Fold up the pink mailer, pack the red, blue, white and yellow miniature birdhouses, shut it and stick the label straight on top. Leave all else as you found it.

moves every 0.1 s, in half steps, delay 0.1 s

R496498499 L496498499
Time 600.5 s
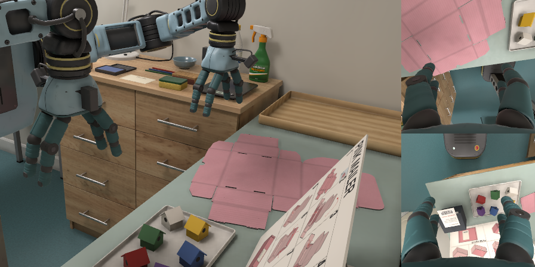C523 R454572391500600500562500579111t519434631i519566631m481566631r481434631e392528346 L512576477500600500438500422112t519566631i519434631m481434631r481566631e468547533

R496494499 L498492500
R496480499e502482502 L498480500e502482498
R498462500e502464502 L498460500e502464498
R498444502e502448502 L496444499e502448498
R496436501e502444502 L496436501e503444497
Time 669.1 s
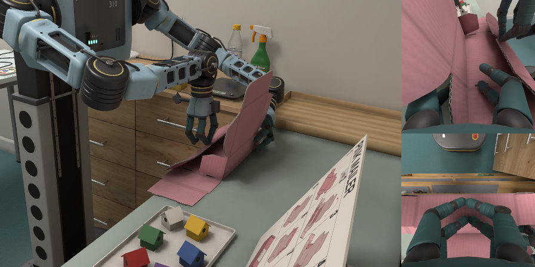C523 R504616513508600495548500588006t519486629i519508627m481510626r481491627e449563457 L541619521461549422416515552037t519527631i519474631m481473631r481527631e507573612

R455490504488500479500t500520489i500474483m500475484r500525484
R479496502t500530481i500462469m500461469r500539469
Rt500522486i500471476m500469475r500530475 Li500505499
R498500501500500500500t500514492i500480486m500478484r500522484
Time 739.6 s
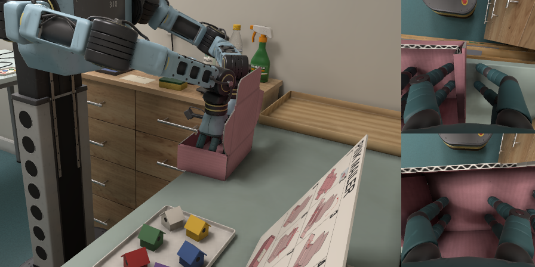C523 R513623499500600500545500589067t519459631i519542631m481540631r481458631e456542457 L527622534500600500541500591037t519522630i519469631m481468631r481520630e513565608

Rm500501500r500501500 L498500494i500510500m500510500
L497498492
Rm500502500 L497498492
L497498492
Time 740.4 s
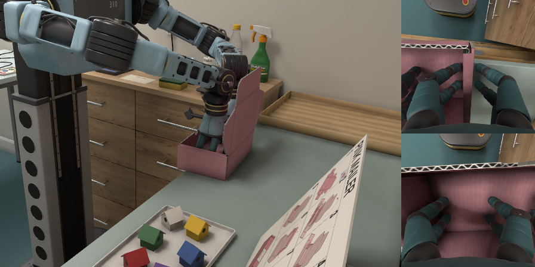C523 R513623499500600500545500589067t519459631i519543631m481540631r481458631e456542457 L526622532500600500541500591023t519519631i519480631m481480631r481520631e513565607

Rt500502501i500494501r500500501
hold
Rm500504500
hold
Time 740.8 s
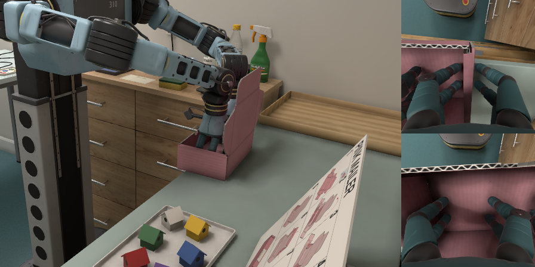C523 R513623499501600500545500589067t519459631i519542631m481540631r481458631e455542457 L526622532500600500541500591023t519519631i519480631m481480631r481520631e513565607

Ri500494501 L501498497
Rm500505500 L501478497
L501452497
Ri500493501 L502432499
Rt500501501m500505501 L502422499
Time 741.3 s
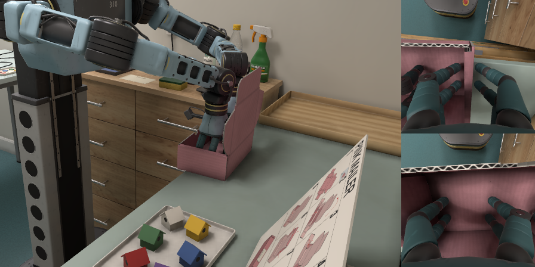C523 R513623499500600500545500589067t519459631i519542631m481541631r481458631e456542457 L526617532501600500541500591023t519519631i519480631m481480631r481520631e514563607

L504430502
L509440506
Rr500501500 L516462513501502502500
L520482516
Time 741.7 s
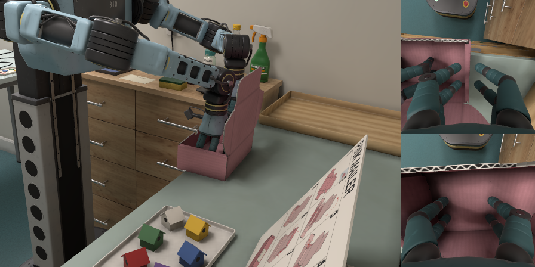C523 R513623499500600500545500589067t519458631i519542631m481542631r481458631e456542457 L527606533501600500541500591023t519519631i519480631m481480631r481520631e515560608

L516504513
Rm500503500 L509516506
L503522501
L502522499
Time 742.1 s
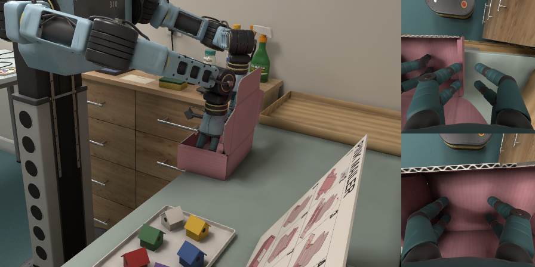C523 R513623499500600500545500589067t519458631i519542631m481542631r481458631e456542457 L529605535500600500542500591023t519519631i519480631m481480631r481520631e515559609

L499516498
Rt500501500 L500514500
Ri500493501 Li500499501
Lm500499501
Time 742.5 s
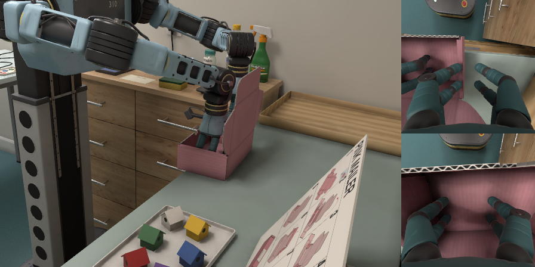C523 R513623499500600500545500589067t519459631i519542631m481542631r481458631e456542457 L529607535500600499541501591022t519519631i519482630m481481630r481520631e515560609

Li500498502
Ri500492501m500502500 Lm500498502
Rr500499500
Li500497502
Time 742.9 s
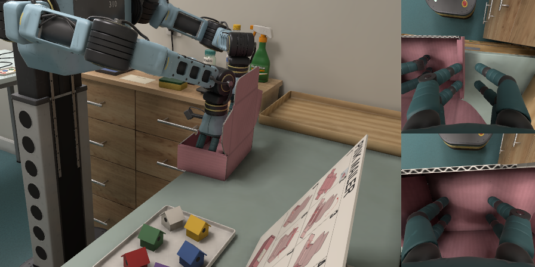C523 R513623499501600500545500589067t519459631i519542631m481542631r481459631e456542457 L529607535500600499541501591022t519519631i519482630m481481630r481520631e515560609

hold
Li500497502
Rm500502500
L501506502m500498501
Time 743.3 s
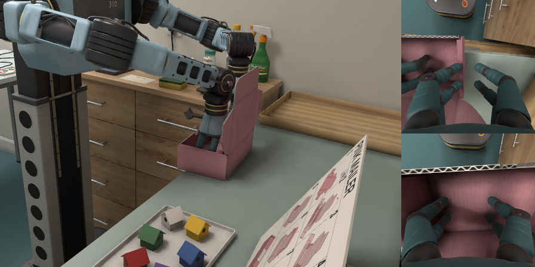C523 R513623499501600500545500589067t519458631i519542631m481542631r481458631e456542457 L529607535500600499541501591022t519519631i519481631m481481631r481520631e515560609

L501482502499496503500m500497501
L502458506493490504500i500497502
Rm500502500 L499444513481474511500i500498501
Rm500502500 L497446521468460517500i500501499m500501499
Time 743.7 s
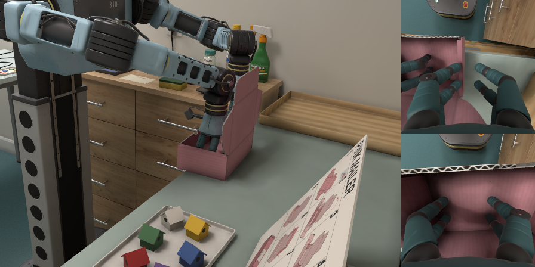C523 R513623499500600500545500589067t519458631i519542631m481542631r481458631e456542457 L529605535499600498540502592024t519519631i519479632m481479632r481520631e515559610

L496456527460450522500
L499462527458446528500
L503460522460446534500i500501499
Rr500501500 L508458516462446540500
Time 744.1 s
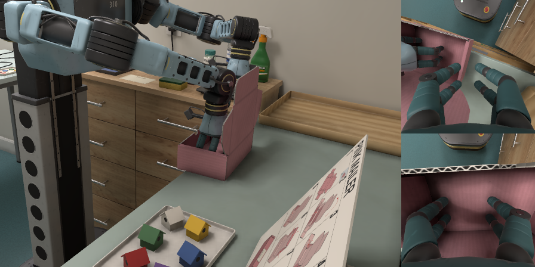C523 R513623499500600500545500589067t519458631i519542631m481542631r481458631e456542457 L528595539490596474510527596023t519519631i519480631m481480631r481520631e509555626

L515454512465450545500
L520454508468452550500
L524452503472454555500e484480527
L524452501471456558500
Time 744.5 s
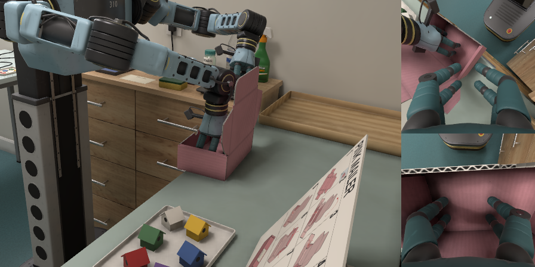C523 R513623499500600500545500589067t519458631i519542631m481542631r481458631e456542457 L530588541480586454479542588023t519519631i519480631m481480631r481520631e506552633

Rm500501500 L526450499471456558500
Rt500502501 L526452499473456557500
L527452494474458558500
L530454484476460562500
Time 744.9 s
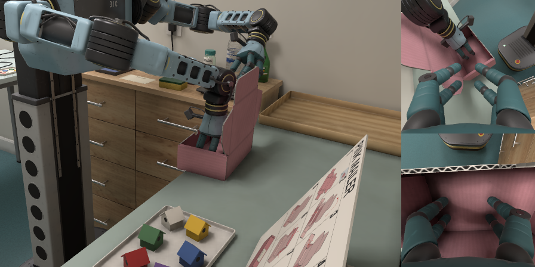C523 R513623499500600500545500589067t519458631i519542631m481542631r481458631e456542457 L533580541469568434444542571023t519519631i519480631m481480631r481520631e503550636

L535456467480464564500
L539458450482468567500
L543458435486472569500
L542462433488476565500
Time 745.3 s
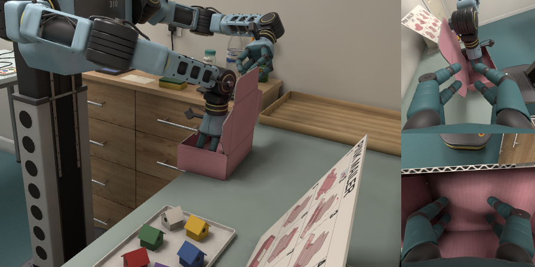C523 R513623499500600500545500589067t519458631i519541631m481542631r481458631e456542457 L539571537464547420418524551023t519519631i519480631m481480631r481520631e505553633

L532474450492484546500
Rt500503500
L504498488
hold
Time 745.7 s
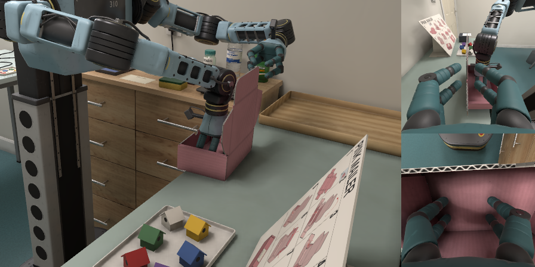C523 R513623499500600500545500589067t519458631i519542631m481542631r481458631e456542457 L544566528460531414409500542023t519519631i519480631m481480631r481520631e509558625

hold
L501502497500500500500
Rm500501501r500500501
L498502494t500495500i500505500m500504500r500496500
Rt499503501 L488508474
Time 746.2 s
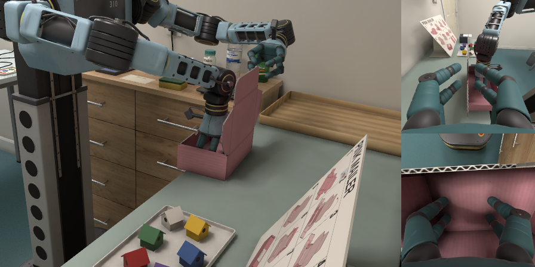C523 R513623499500600500545500589067t519458631i519542631m481542631r481458631e456542457 L544566528461531413409500541021t519519631i519481631m481481631r481519631e509558625

L479516454t500495500m500504500r500496500
L473522438t500495500i500505500m500504500r500496500
L474522440t500495500i500505500m500504500r500496500
Rm500501500r500499500 L481514457t500495500m500504500r500496500
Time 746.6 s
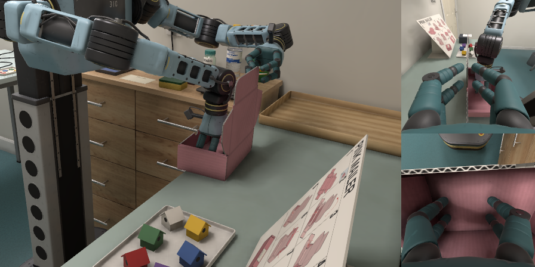C523 R513623499501600500545500589067t518458631i519542631m481542631r481459631e456542457 L541568521460531413409500542010t519513631i519486631m481485631r481515631e509560622

L492508477498500497500t500495500i500505500m500504500r500496500
Ri500493501 L502506492491500479500t500495500i500505500m500504500r500496500e496500508
L507506496482500462500t500495500i500505500m500504500r500496500
Rt500504500 L508508494476500446500t499500500i500499500m500504500r500496500
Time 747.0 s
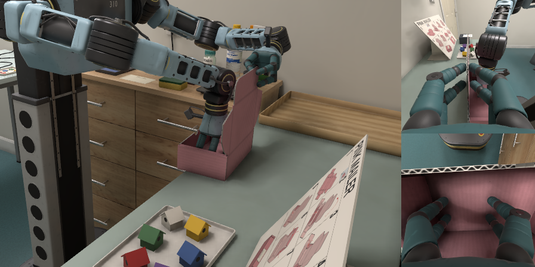C523 R513623499500600500545500589067t518458631i519542631m481542631r481458631e456542457 L540570517462531413409506541001t519507631i519491631m481489631r481511631e510561620

L508510494473500441500i500500499m500504500r500501500
L510512493473500438500i500501499m500504500r500500499
L512516492473498438500t500493497i500514494m500509496r500488495
Rr500499500 L512520492473498438500t501480489i500533481m500525484r500468482
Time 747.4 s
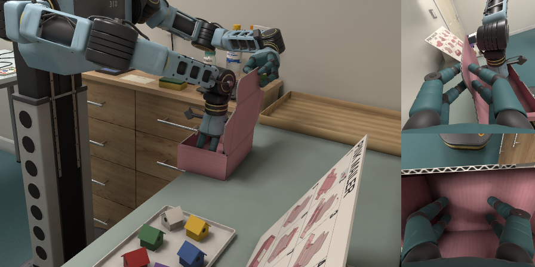C523 R513623499500600500545500589067t518458631i519542631m481542631r481458631e456542457 L541571516472528408417541538006t518507631i519486632m481494631r481514632e507563623

L513524491472500440500t501471481i500546465m500536469r500454466e481526508
L515528490473500438500t500475481i500548460m500536466r500453461
L516530492472500437500r500455462
L516534492473500438500m500537465r500457463
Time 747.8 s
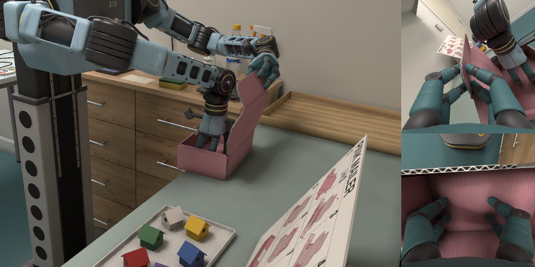C523 R513623499501600500545500589067t518458631i519542631m481542631r481459631e456542457 L543573515481521404437572528000t519500628i519488632m481497629r481510631e504567625

L518538491473500438500m500536466
Rr500498500 L519540489473500438500m500537466r500458464
L519544489473500438500
Rm500499500 L519544489474498440500
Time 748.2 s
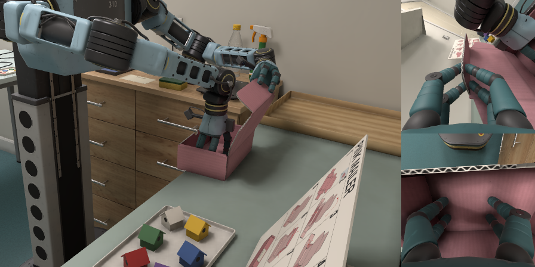C523 R513623499501600500545500589067t518458631i519542631m481542631r481459631e456542457 L546578514487509401471595512000t518500628i519489632m481495629r481507630e499577621

L519544489477498443500t500476482m500539464r500461466
L514534493483498461500
L509524496495498482500t501475481m500540464r500461464
Rt500503501r500498500 L506512498506502508500e506490506
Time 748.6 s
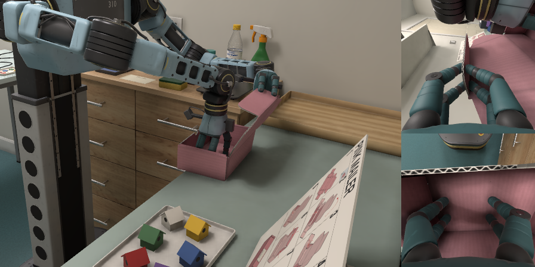C523 R513623499501600500546500589067t518459631i519543631m481542631r481458631e456542457 L547580513490501401493600502000t517501628i519489632m481494630r481505630e496583617

L503502501514504529500
Ri500491501r500499500 L497494502521504542500
Rr500501500 L492488503525502548500
L489484505526500553500
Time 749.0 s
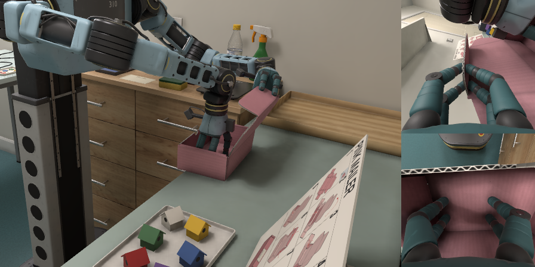C523 R513623499500600500545500589067t518458631i519542631m481541631r481457631e456542457 L547579513488507401477597510000t518501628i519489632m481493630r481505630e498580619

L489482505527500554500
Rm500501500 L489482505527500554500
L489480505527502554500
L489480505525502555500e524456511
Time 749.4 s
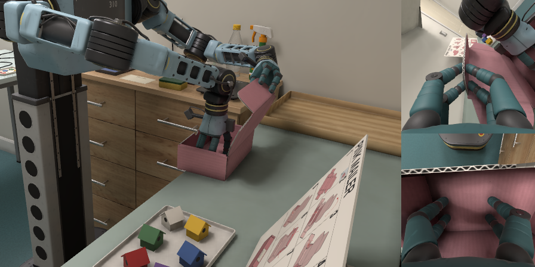C523 R513623499500600500545500589067t518458631i519542631m481541631r481458631e456542457 L545576514485517403450583522000t518501628i519489632m481493630r481505630e501573623

L491480504524502551500
L494486502517500537500
hold
Li500545462m500540465
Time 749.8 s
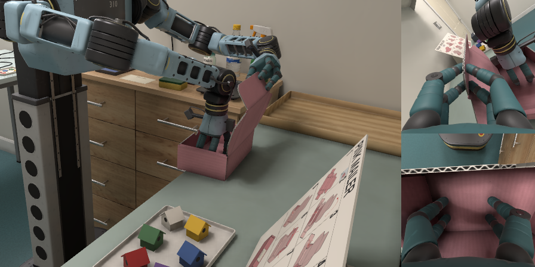C523 R513623499500600500545500589067t519458631i519542631m481541631r481458631e456542457 L543573515479524405430564531000t518501628i519489632m481494630r481506630e505566624

Rr500501500
hold
Rt500502501i500493501m500503501r500499500 Lt500476482i500544464m500539467r500462466
R495516496495498496500t501492501i500503502m500513500r500490500 Lt500487493i500525487m500521488r500478487
R496500498493494493500t501490500i500505502m500515500r500489500 Lt500501500i500499500m500499500r500501500
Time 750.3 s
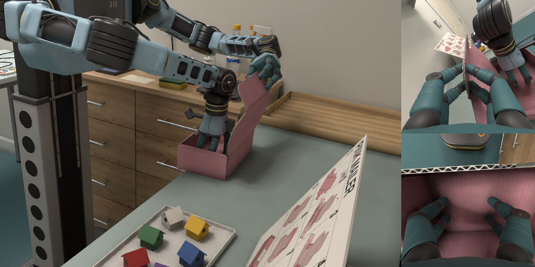C523 R513623499500600500545500589067t519458632i519542631m481543631r481456631e456542457 L543573515479524405429563532000t518501628i519489632m481494630r481506630e505566624

R499490496493492490500t500488500i500507501m500516499r500492500 Lt500502500i500497500m500497500r500502500
R507486493i500508501m500504500 Lt500504500i500496500m500496500r500504500
R514486493496496493500t499498499i500509500m500498500 L498496516t500514501i500490499m500488500r500511500
R521488491i500507499 L504490538t500522501i500486499m500481500r500517500
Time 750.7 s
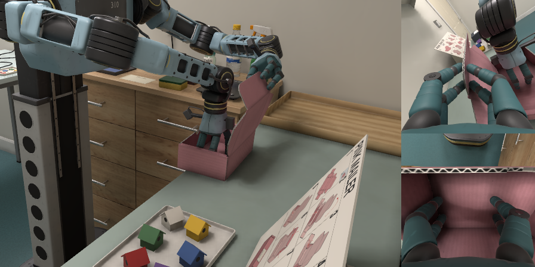C523 R514622499504600498542501591084t519447632i519548633m481555631r481449631e455540456 L544573515479524405429563532003t518505629i519485632m481490630r481510631e505566624

R521494491t500502500i500500499m500495501r500505501 L508484559501504494500t500518501i500491499m500487500r500513500
R522498490t500510501i500484500m500484501r500517501 L511482567501508487500t500509501m500493501
R523500487t500501500i500500499m500499500r500499500 L509484561502516477500
R523500480 L507486546503522469500
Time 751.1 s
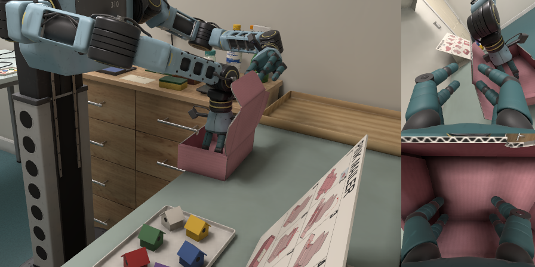C523 R518621497505600497542501591076t518452632i519545632m481546632r481456632e456540457 L546571524477525406432565534033t518524631i519475631m481476631r481524631e503563629

R520500469t500495499m500507499r500491499 L502488532504526463500
R516500456 L501490523504526459500
R511498445t500499500 L498490518504526459500
R509498438 L498490518504526459500
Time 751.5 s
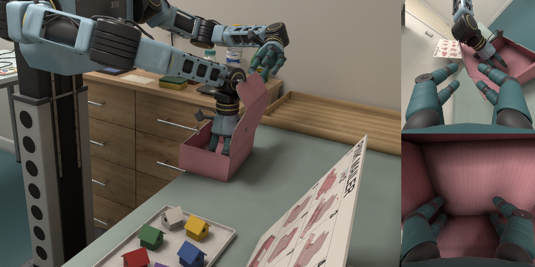C523 R522621491505600497542501591086t518449631i519551631m481551631r481449631e456541457 L547569531470533411456578544033t518524631i519475631m481476631r481524631e505561629

R509498438 L497490517506528458500
R509500438 L498490518506528458500
R508498440e495498489 L499490517504526459500
R507498438 L498492518504526459500
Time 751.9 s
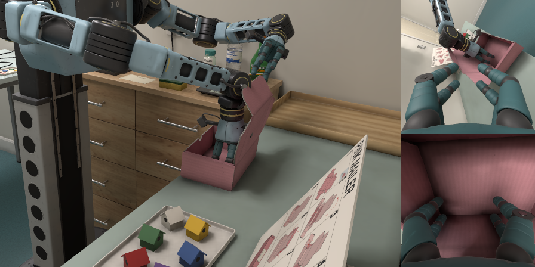C523 R524621482505600497541501591086t518449631i519551631m481551631r481449631e454542455 L547568533466542416479584550033t518524631i519475631m481476631r481524631e506560627

R504498449 L497492517504526459500
L497490517503528457500
R492492496 L497490517504528459500e511480495
R479480519 L497490517504526459500e509482496
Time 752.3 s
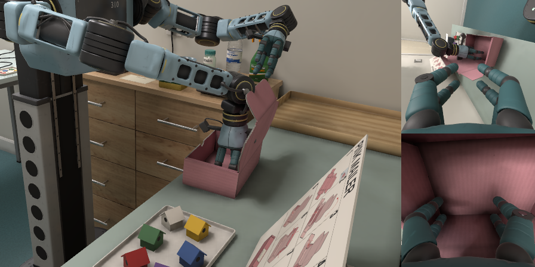C523 R525620474505600497542501591086t518449631i519551631m481551631r481449631e453541452 L547566537465553423511584553033t518524631i519475631m481476631r481524631e508557626

R464454529499500498500 L497492517506526458500
R451426528498500497500 L495490518506526458500
R447404521497500495500 L496492515504522466500
R443390516496500493500e462428458
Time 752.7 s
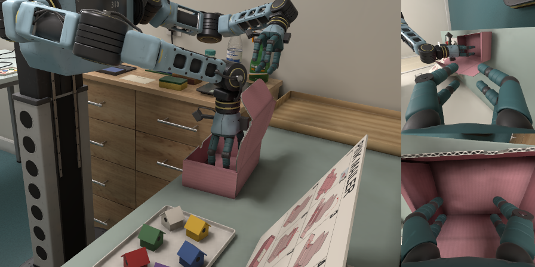C523 R520613478507600496542501591086t518449631i519551631m481551631r481449631e451537449 L547565540467562429535578552033t518524631i519475631m481476631r481524631e509555626

R453408509497500495500
R470442506
hold
L499498498
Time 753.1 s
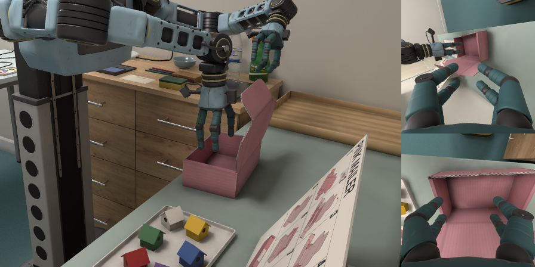C523 R513599480510599494542502591086t518449631i519551631m481551631r481449631e445527443 L547565541468564430542576550033t518524631i519475631m481476631r481524631e509555626

hold
hold
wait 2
R494498499 L496498501
R493496500 L493498500
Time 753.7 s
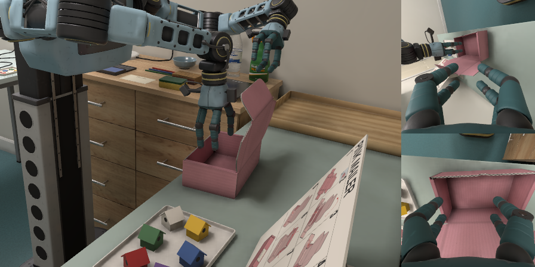C523 R513599480510599494542502591086t518449631i519551631m481551631r481449631e445526443 L547565540468564430541576550033t518524631i519475631m481476631r481524631e509555626

hold
R494496499 L493498500
hold
hold
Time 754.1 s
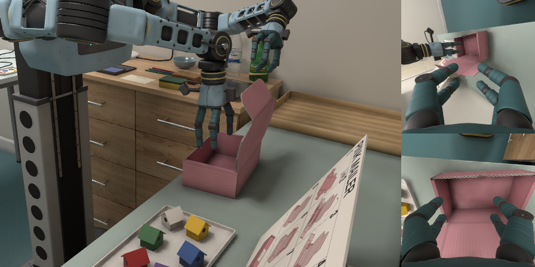C523 R513598480510599494542502591086t518449631i519551631m481551631r481449631e445526442 L546565541468564430541576551033t518524631i519475631m481476631r481524631e509555626

hold
B502497500
B510490500
B518481499
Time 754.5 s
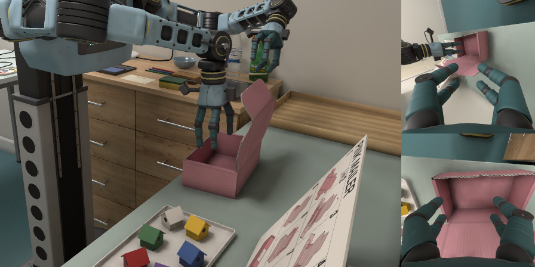C523 R513598480510599494542502591086t518449631i519551631m481551631r481449631e445526442 L546565540468564430541576550033t518524631i519475631m481476631r481524631e509555626

B521478499
L499500488502500499500 B516484499
hold
hold
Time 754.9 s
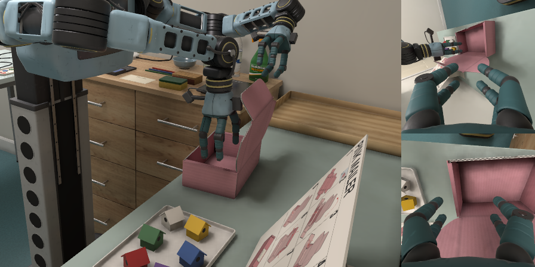C523 R516599467509599495542501591086t518449631i519551631m481551631r481449631e447526432 L549565527468565431542575551033t518524631i519475631m481476631r481524631e512555615

hold
hold
hold
hold
